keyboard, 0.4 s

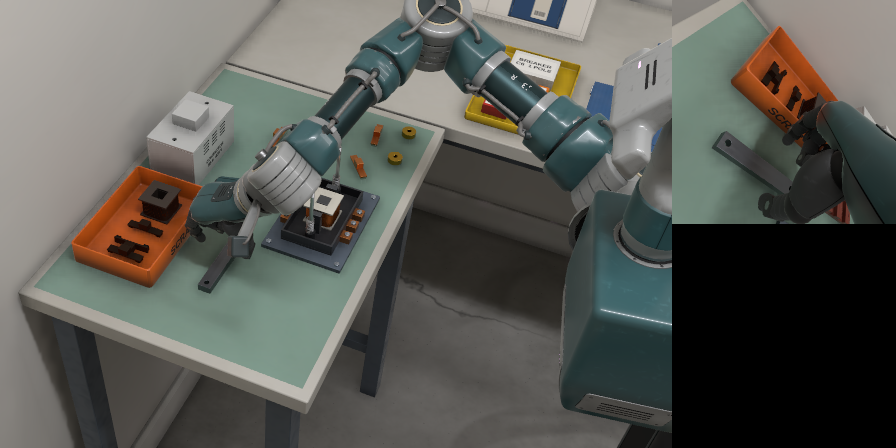R -103 935 880, 7 98 20, -93 -1 38, 39, tips 15 10 125, 15 84 126, 7 44 74, -9 40 66, -22 39 59. Base. Camera 977, 5 71 70, 100 -7 0

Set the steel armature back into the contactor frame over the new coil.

> a1 f4
